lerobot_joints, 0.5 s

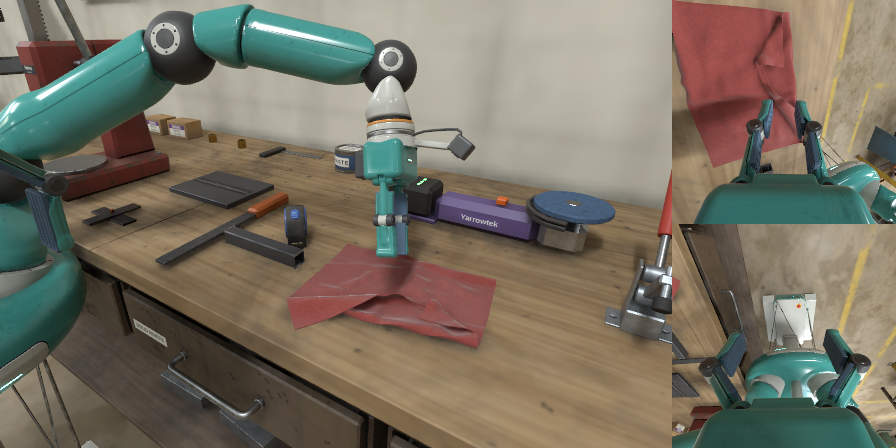R joints -36 43 63 -16 86 39, 495 42 204, 0 0 -100, 0 -100 0, 96. L joints 27 44 49 8 74 -27, 607 427 89, 25 -35 -90, 2 -93 36, 29. Torso joints 524. Camera 809 -7 346, -50 75 -43, 83 56 -1
{"right_j1.pos": -36.3, "right_j2.pos": 43.1, "right_j3.pos": 62.9, "right_j4.pos": -16.1, "right_j5.pos": 86.4, "right_j6.pos": 39.0, "right_grip.pos": 100, "left_j1.pos": 26.7, "left_j2.pos": 44.3, "left_j3.pos": 48.8, "left_j4.pos": 7.7, "left_j5.pos": 74.3, "left_j6.pos": -26.8, "left_grip.pos": 30, "t1.pos": 524.5}

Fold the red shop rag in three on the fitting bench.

{"right_j1.pos": -36.3, "right_j2.pos": 43.0, "right_j3.pos": 63.0, "right_j4.pos": -16.0, "right_j5.pos": 86.3, "right_j6.pos": 39.1, "right_grip.pos": 100, "left_j1.pos": 10.6, "left_j2.pos": 32.8, "left_j3.pos": 75.4, "left_j4.pos": -16.8, "left_j5.pos": 67.0, "left_j6.pos": -5.9, "left_grip.pos": 33, "t1.pos": 524.4}
